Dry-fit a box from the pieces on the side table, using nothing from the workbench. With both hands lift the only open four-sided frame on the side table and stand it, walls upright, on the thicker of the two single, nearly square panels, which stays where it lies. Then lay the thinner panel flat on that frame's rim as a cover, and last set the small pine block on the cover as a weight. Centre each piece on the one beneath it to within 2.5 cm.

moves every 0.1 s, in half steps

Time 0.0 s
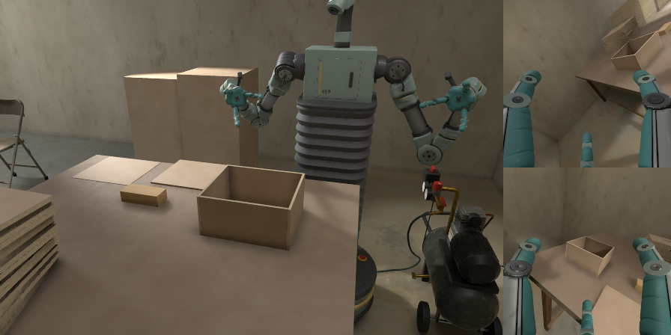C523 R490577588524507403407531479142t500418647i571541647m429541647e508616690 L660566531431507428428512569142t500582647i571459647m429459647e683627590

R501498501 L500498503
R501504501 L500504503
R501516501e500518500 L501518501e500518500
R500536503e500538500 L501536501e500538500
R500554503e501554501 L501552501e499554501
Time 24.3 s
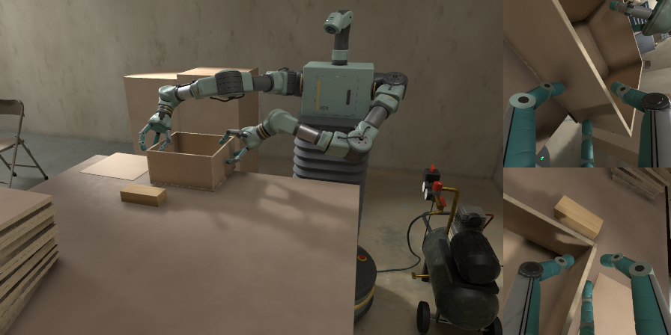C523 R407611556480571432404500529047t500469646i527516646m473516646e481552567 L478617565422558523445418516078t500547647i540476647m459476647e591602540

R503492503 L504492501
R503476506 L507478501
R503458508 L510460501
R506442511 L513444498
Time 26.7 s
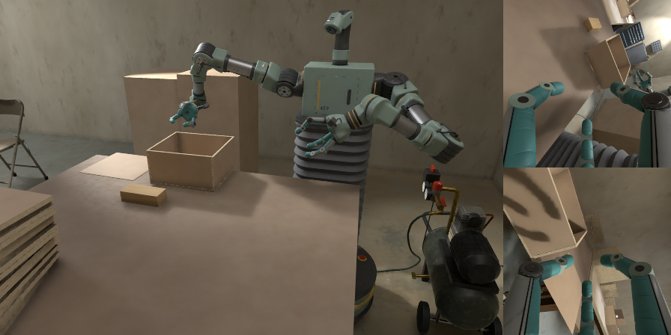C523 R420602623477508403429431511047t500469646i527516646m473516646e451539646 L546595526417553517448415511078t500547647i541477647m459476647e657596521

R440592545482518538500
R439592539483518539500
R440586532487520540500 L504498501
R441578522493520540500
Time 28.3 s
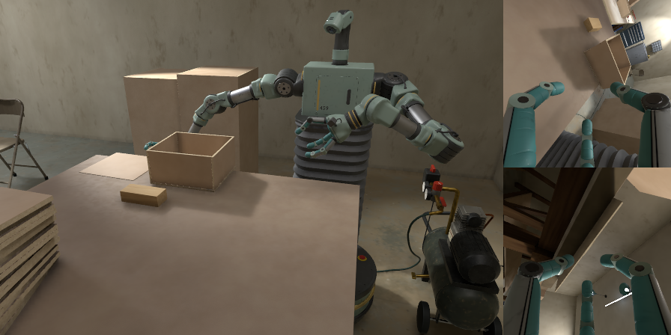C523 R385639623451482415509402516047t500469646i527516646m473516646e457593667 L546595526417553517448415511078t500547647i541477647m459476647e657596522

hold
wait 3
R504494501 L503498500
hold
L503498500
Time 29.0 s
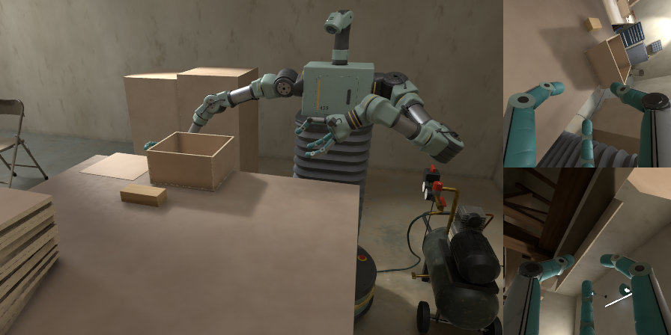C523 R385639623451482415509402515047t500469646i527516646m473516646e457593667 L546595526417553517448415511078t500547647i541477647m459476647e657596522

hold
hold
R495496487t500505500i496498500m504498500
R488496472
R480496463t500505500i496498500m504498500e502518486
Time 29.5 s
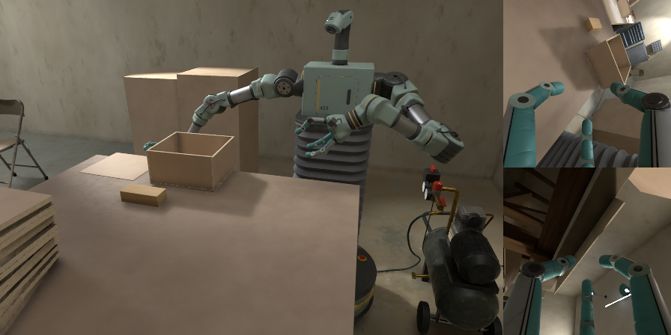C523 R384639621451482415509402515040t500473646i525514647m475514646e456594666 L546595525417553517448415511078t500547647i541477647m459476647e657596522

R479496461t500505500i496498500m504498500e502522486
R480496465t500505500i496498500m504498500e504522487
R483496468t500505500i496498500m504498500e505522488
R491496481t500505500i496497500m504498500
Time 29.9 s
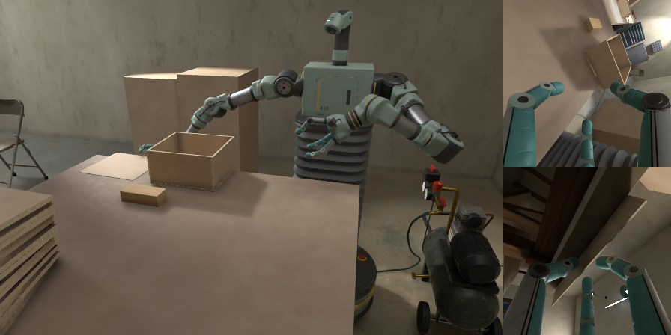C523 R380639614451482415509402515030t500479646i520512647m480512646e457597664 L546595525417553517448415511078t500547647i541477647m459476647e657596521

Rt500505500i496497500m504498500
R503496500t500505500i496497500m504497500
Rt500505500i496498500m504497500
Rt500505500i496498500m504497500
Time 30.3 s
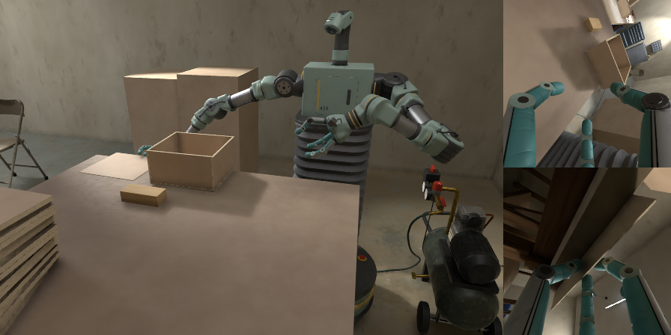C523 R380639613451482415509402515018t500485647i516509647m484509647e457598663 L546595525417553517448415511078t500547647i541477647m459476647e657596521

Rt500499500i495498500m504498500
Rt500498500i495498500m504498500
Ri495497500m504498500
Ri495497500m504497500
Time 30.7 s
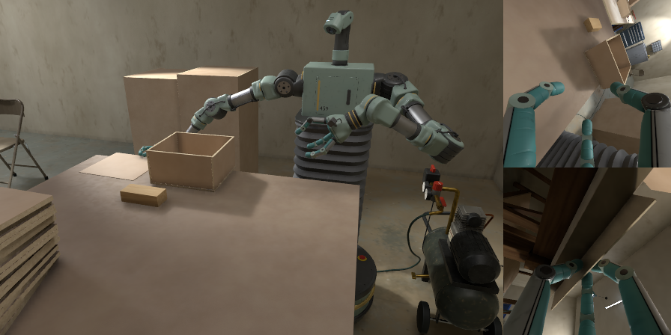C523 R379639613451482415509402515011t500484647i510506647m489507647e457598663 L546595525417553517448415511078t500547647i541477647m459476647e657596521

Ri495497500m504497500
Ri495497500m505497500
Rm505498500
Rt500504499i496497498m504498498
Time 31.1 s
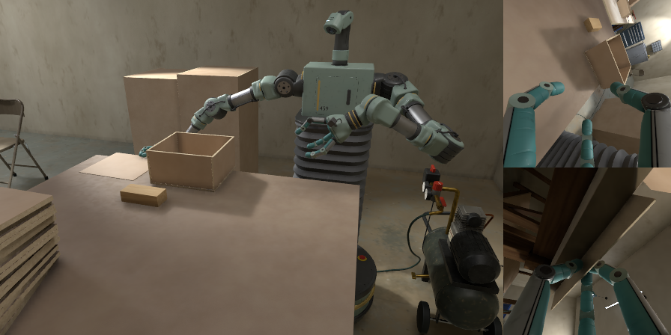C523 R379639613451482415509402515005t500484647i506503648m493503648e457598663 L546595525417553517448415511078t500547647i541477647m459476647e657596521

Rt500511495i487493491m513493491
Rt500518491i477488483m522488484
Rt500522487i472485476m527486477
Rm526486478
R504492501i473486477
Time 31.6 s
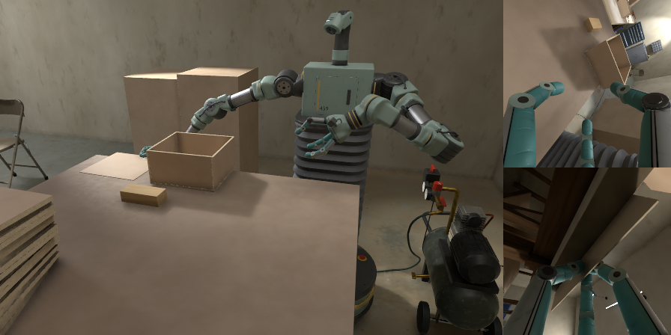C523 R380639613451482415509402515000t500488645i505502646m495502646e457598663 L546595525417553517448415511078t500547647i541477647m459476647e657596521

R503474500494500503500
R503454500489500506500
R504436501486500509500
R507424501485500511500
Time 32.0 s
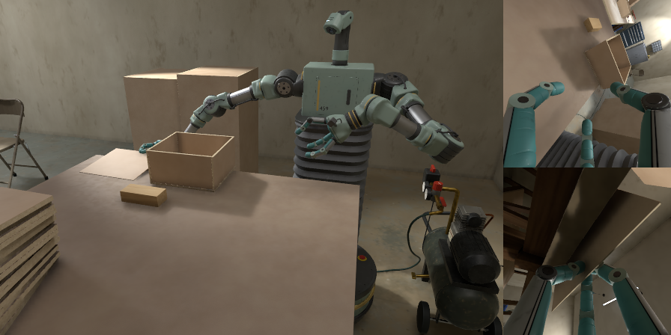C523 R380633613451477416511403520000t500489645i505502646m495502646e456594664 L546595525417553517448415511078t500547647i541477647m459476647e657596521

R513406501486500509500
R520392499488498508500t500519489
R532380494
R545380490496496502500
